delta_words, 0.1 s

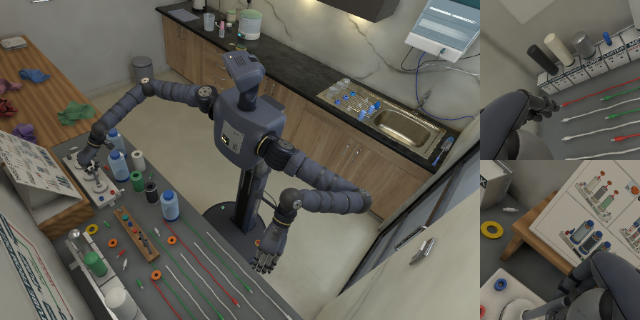R -603 1064 829, 0 100 0, -65 0 -76, 3, tips 16 35 124, 16 60 126, 7 45 64, -10 43 56, -22 42 51. L 171 868 376, 0 100 0, 44 0 90, 96, tips 15 12 123, 21 -106 124, 4 -106 125, -13 -107 122, -28 -104 102. Base. Camera 2079, 8 74 67, 99 -11 0

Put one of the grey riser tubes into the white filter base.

R up 3 tipaway 0 open 4t500497500i499502499m500500501r500500501l500500501 L right 0 B500500500
